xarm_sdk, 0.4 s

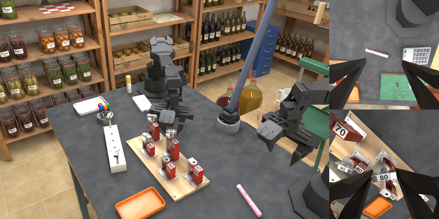R 326 6 125, 1 0 -100, -67 74 -1, 40. L 210 356 211, 0 0 -100, 6 100 0, 66. Camera 807 614 733, -50 -67 -55, -81 59 1
right.set_servo_cartesian([325.6, 6.2, 125.1, -179.4, 0.4, -137.9])
right.set_gripper_position(518)
left.set_servo_cartesian([210.1, 356.1, 211.1, -179.7, -0.2, 176.5])
left.set_gripper_position(850)

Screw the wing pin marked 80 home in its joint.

right.set_servo_cartesian([325.7, 6.3, 125.1, -179.4, 0.5, -138.9])
right.set_gripper_position(710)
left.set_servo_cartesian([210.2, 356.0, 211.0, -179.8, -0.2, 176.5])
